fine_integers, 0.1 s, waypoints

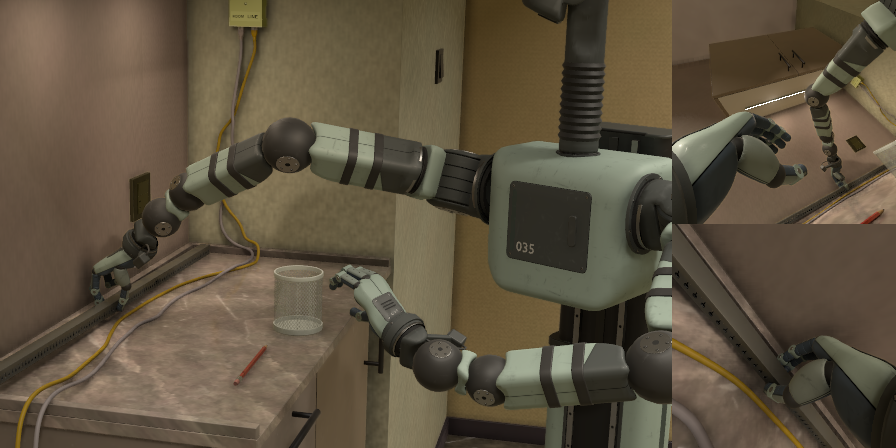R 421 -734 22, -7 -9 -99, 47 -88 5, 19, tips 13 22 104, 21 53 106, 6 54 105, -8 36 46. L 399 -166 154, -21 -94 -25, -16 29 -94, 36, tips 12 -15 104, 17 -64 105, 3 -63 106, -10 -64 102. Camera 1569 872 609, -72 -66 -22, -68 73 2
42094,-73360,2200,29778,7428,-1303,1930,1300,2160,10420,2099,5321,10635,562,5379,10535,-820,3581,4641,39860,-16564,15412,25,-22922,17305,3592,1241,-1496,10431,1726,-6380,10508,334,-6317,10553,-1035,-6366,10183

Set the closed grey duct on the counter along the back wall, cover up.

42154,-73306,2231,29776,7429,-1301,3284,1295,1579,10432,2000,6290,10537,561,6146,10536,-816,3415,5281,39882,-16545,15397,31,-22963,17379,3646,1251,-1429,10438,1722,-6386,10505,337,-6335,10558,-1032,-6372,10179
